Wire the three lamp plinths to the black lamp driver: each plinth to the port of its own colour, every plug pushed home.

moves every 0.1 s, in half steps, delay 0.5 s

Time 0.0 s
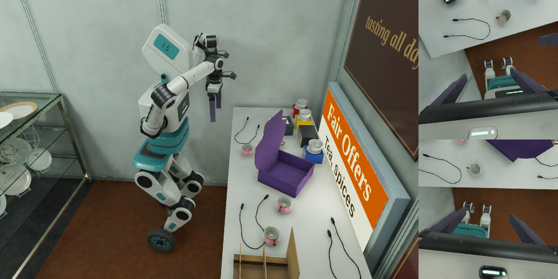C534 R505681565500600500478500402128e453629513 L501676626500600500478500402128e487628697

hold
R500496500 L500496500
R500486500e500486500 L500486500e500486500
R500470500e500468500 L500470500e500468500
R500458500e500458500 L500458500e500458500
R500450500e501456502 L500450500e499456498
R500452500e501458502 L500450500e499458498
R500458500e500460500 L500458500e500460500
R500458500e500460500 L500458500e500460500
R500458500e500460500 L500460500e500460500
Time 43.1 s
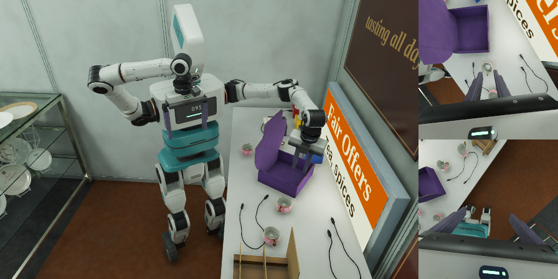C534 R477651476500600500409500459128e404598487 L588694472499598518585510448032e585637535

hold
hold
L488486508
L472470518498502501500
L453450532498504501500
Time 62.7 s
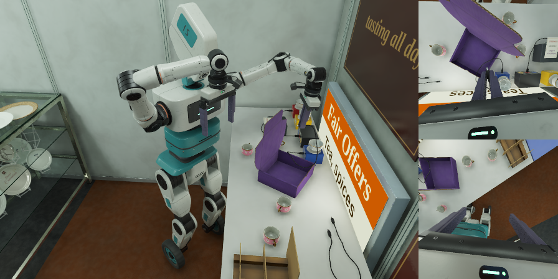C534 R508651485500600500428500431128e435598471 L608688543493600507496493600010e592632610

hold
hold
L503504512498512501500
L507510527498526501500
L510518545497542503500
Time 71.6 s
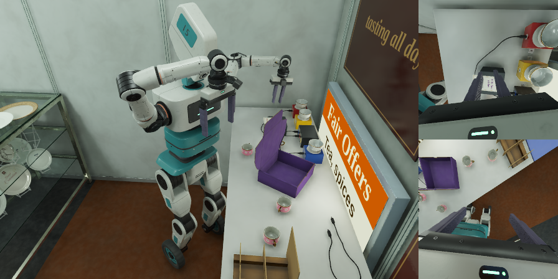C534 R507651485500600500427500431128e435598470 L602716662490599499598510516032e536654678

L480482547507448504500
L481484543507454504500
L484488531507466502500
L489492522505478503500
L495496512502488501500
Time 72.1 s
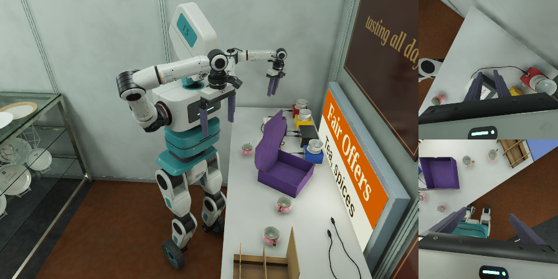C534 R507651485500600500428500431128e435598471 L595710677486599499574511566032e530647678

hold
hold
hold
B500500495
B500500486
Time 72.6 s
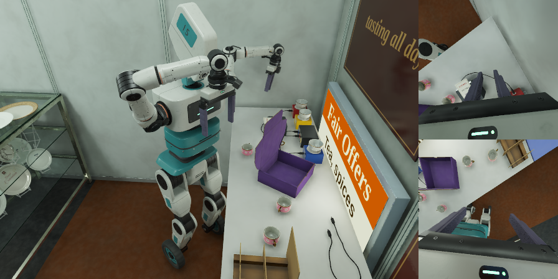C534 R507651485500600500428500431128e435598470 L591707686483599499548509588032e527644677

B500500475
L501500498 B500500466
R498500499 B500500457
L501500498 B500500449
B500500441
B500500435
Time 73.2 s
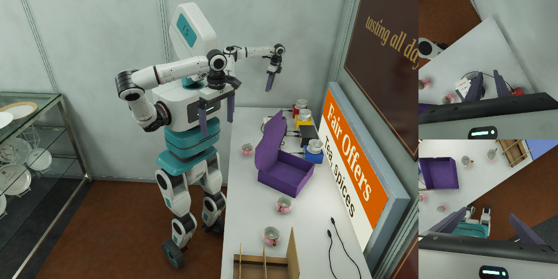C534 R506651484500600500426500432128e433598471 L593707684484599499549509587032e529644676

B500500430
L501500498 B500500426
Le502506499 B500500423
B500500421
B500500421
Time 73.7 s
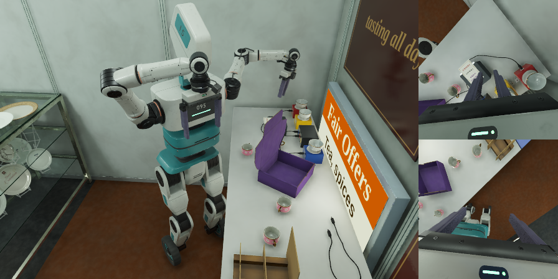C534 R490651479500600500416500446128e416598479 L611707659484599502563509577032e547644664

B500500423
B500500425
B500500429
B500500434
L501500502 B500500440
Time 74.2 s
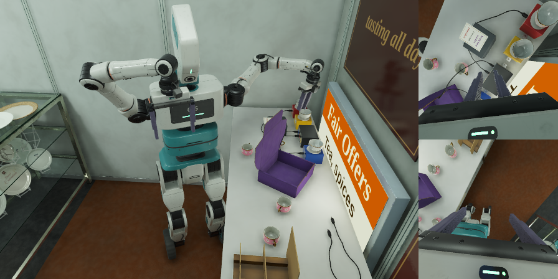C534 R463651476500600500404500473128e393599497 L631707614485599507583509556032e571644637

B500500447
L501500502 B500500455
B500500464
L501500502 B500500473
R502500499 B500500483
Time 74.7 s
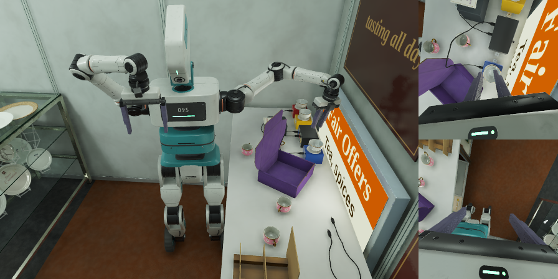C534 R437651481500600500400500501128e376599521 L637707567487599511595509530032e586644606

L501500504 B500500493
B504500498
B513500497
B524500495
B533500492
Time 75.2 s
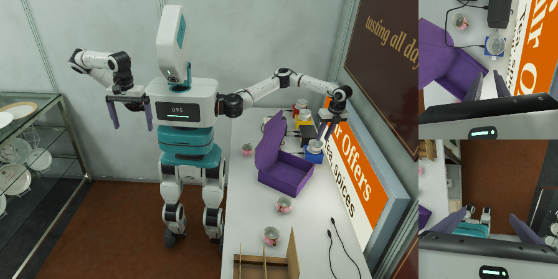C534 R423651487500600500401500517128e369599537 L635707540489599513599509515032e590644586

B542500490
B549499489
B555499487
B560499486
B564499485
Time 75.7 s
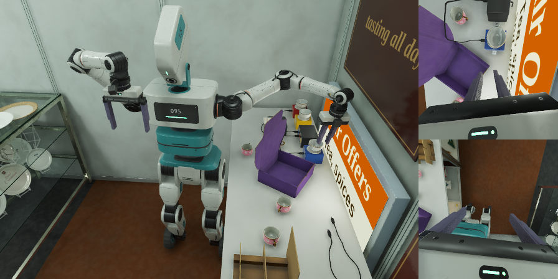C534 R421650483500600500402500519128e368599533 L633707532490599512599509513032e589644579

B566499485
B567499484
B566499484
B563499485
B559499487
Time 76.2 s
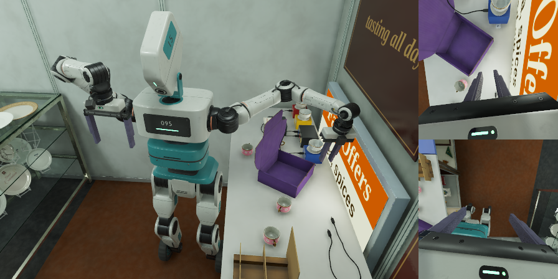C534 R411651458500600500403500523128e360599511 L626707497490599513599509508032e584644546

B553500488
B547500489
B540500490
B531499492
B521500495
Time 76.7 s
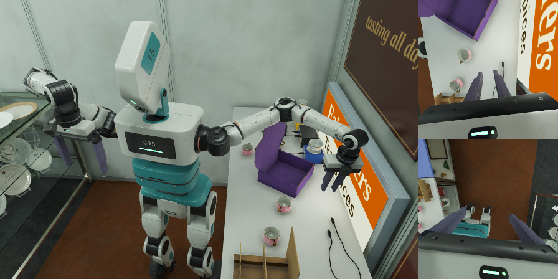C534 R397651425500600500404500529128e349599481 L613707452491599514600509502032e575644503

B511500498
hold
hold
hold
hold
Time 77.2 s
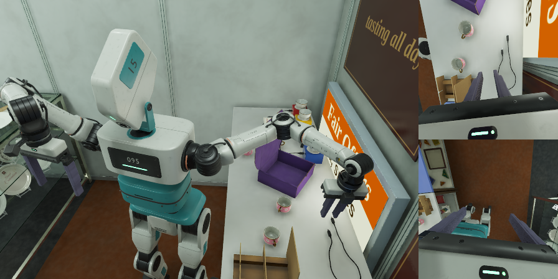C534 R386651404500600500406500533128e341599462 L604707422492599515600509498032e567644475

hold
L508516508
L518536520499500498500
L529556531499500496500
L538574539498502494500
